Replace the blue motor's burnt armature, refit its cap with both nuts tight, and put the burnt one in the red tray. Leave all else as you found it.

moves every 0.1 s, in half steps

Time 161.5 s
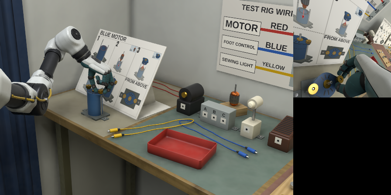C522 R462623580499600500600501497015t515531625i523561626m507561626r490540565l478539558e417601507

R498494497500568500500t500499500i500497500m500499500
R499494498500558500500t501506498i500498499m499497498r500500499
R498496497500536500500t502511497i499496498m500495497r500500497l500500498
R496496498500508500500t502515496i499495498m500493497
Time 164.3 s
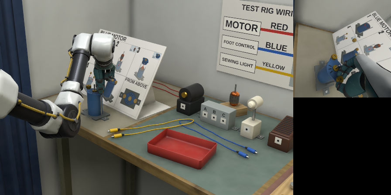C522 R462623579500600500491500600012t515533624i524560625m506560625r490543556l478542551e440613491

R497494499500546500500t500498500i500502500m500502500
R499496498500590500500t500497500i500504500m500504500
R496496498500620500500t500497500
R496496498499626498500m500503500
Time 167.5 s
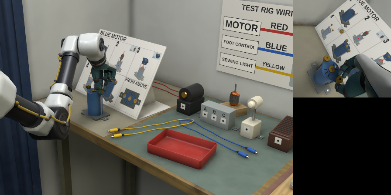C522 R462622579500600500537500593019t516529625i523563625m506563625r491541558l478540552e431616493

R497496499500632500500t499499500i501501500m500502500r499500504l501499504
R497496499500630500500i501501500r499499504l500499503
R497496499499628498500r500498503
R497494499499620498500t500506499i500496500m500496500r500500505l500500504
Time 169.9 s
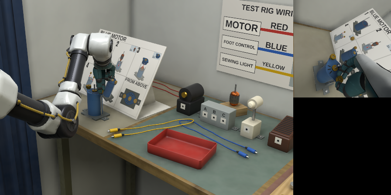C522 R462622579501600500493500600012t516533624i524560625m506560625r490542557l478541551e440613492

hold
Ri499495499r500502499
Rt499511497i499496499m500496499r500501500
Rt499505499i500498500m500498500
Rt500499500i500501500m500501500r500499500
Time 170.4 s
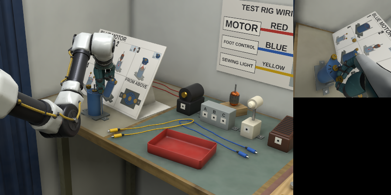C522 R462622579500600500491500600012t516532624i524560625m506560625r490543556l478541551e441613492

R497496499500532500500t500498500i500503500m500503500r500499500
R497498499500578500500t500497500
R496498498500614500500
R496498498499628498500
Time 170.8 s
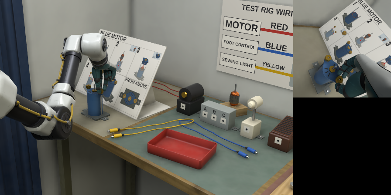C522 R462622580499600500531500595019t515529624i524563625m506563625r490542556l478541551e432616493

R496496498499628498500i500501500m500501500r500499502l500499501
R497498499499628498500i500502500m500502500r500499504l500499504
R497496499499626498500l500499503
R498496497499624498500t500502500i500499500m500499500r500499507l501499505
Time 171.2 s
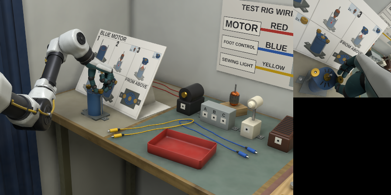C522 R462622580499600500591501542020t515529624i524564625m506565625r490541560l478540554e419610501

R498496497499612498500t500505500i500496500m500495500r500500507l501499506
R498496497499592498500r500500505l501499505
R497496499499576498500t500502500i500496500m500495500
R499496498500568500500t500499500i500496500m501500500
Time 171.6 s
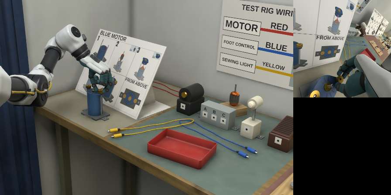C522 R462622580500600500598500480014t515531625i524561625m506561626r490540566l479539560e417594509

R498496497500548500500t500504499i499499500m500498499
Rt501509497i499499499m500496498r500500498l500500498
R495496496500488500500t501515496i499497499m499493497r500500497
R498496497500460500500i499496498l501500497
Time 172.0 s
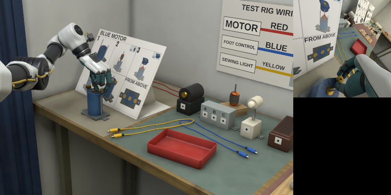C522 R462622580500600500592500460013t515532624i524560625m506561625r490540565l479539559e417586512

R498496497500442500500i499495498m500493497r500500497l501501497
R500496496500434500500i499494498r500500497
R498496497502418499500l500500498
R498496497502398499500r500500497l500500498
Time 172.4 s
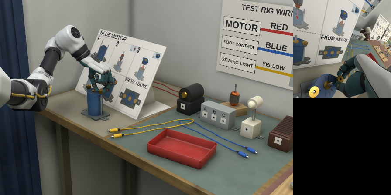C522 R462622580499600500600501504012t516533624i524560625m506561625r490540561l479540555e417602506

R498496497500384500500
R499496498499376498500t499512496r500501497l500501498
R499496498500372500500
R499496498502372499500
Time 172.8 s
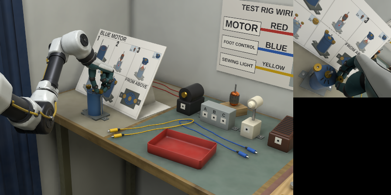C522 R462622579500600499569501573012t516533624i524560625m506560625r490541558l479540553e423614497

R499496498500372500500r500501498l500501498
R499496498500374500500t499511496i499496498m500495498
R499494498501404502500t499505498i500498499m500498499r500500499l500500499
R499494498501448502500t500499500i500501500m500501500r500499501l500499501
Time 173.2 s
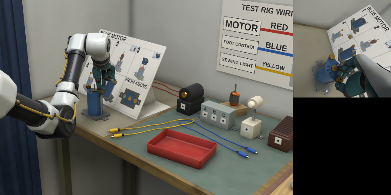C522 R462622579501600499498501600012t516533624i524560625m506560625r490542556l478541551e439614492

R497496499501518502500t500497500i500502500m500503500
R497496499501576502500t500496500i500504500m500504500r500500501
R496496500501612502500
R496496500500626500500i500502500
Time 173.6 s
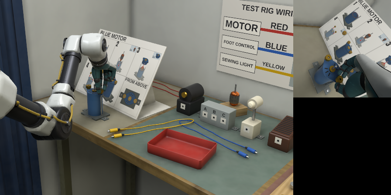C522 R462622579500600500530500595020t516529624i524564625m506564625r491541558l478540552e432616493

R497496499500630500500t499499500m500501500r500500503l500500502
R496498498499630498500t499500500i500501500r500499504l501498503
R497496499499630498500l501499505
R497496499499626498500t499501500m500499500r499500506l501499504
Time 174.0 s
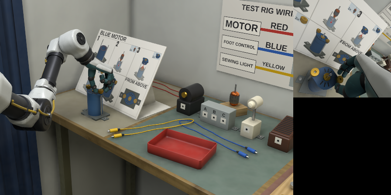C522 R462623580499600500591501542021t516528624i524565625m506565625r491540561l479539555e419610500

R497494499499612498500t499504500i500497500m500496500l500500504
R498494497499590498500
R498494497500572500500t500504500m500495500
R498496497500566500500t500499500i500496500m500498500
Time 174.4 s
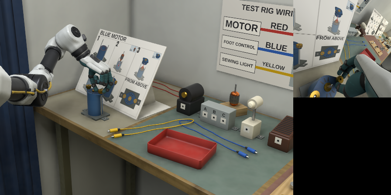C522 R462622580500600500599500485016t515531624i524563625m506562625r490540566l478539559e417595509

R498496497500548500500m500501500
Ri500496501
R496496498500490500500i500496500
R496496498500460500500t501504499i499499499m500497499
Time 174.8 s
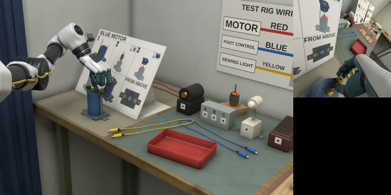C522 R462622580500600500592500462016t515530624i524559626m507563625r490541566l478539559e417586512

R495496496500440500500t501507499i499499499m500495499r500500497l501501498
R497496495500434500500i499499499
R498496497500420500500t500507499i499497499l501500497
R499498498500400500500t499507498i499495498m499496498r500500497l501500498
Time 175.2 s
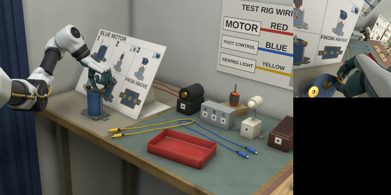C522 R462622580499600500600501496013t516532624i524561625m507561625r490541563l479540557e417602506

R499498498502384499500l501500498
R499496498502374499500r500500497l500500498
R499496498502372499500t499509497r500500497l500500498
R499496498500372500500t499511497i499495499m500496499l500500498
